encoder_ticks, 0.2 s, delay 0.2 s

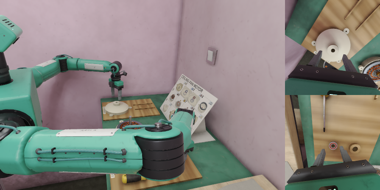R joints 102 39 -117 87 -78 72 -137, 660 -260 62, 0 1 -100, 1 100 1, 50. L joints 91 59 -91 96 -90 90 -128, 603 373 113, -1 0 -100, 26 -97 0, 70. Torso joints 624. Base. Camera 207 -744 651, 43 80 -41, 88 -47 2
3214,2496,717,3034,1157,2862,494,50,3078,2717,1016,3144,1030,3073,596,70,624,0,0,2048

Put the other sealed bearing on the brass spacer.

3209,2495,716,3035,1153,2857,497,50,3078,2717,1017,3144,1030,3073,596,70,624,0,0,2048
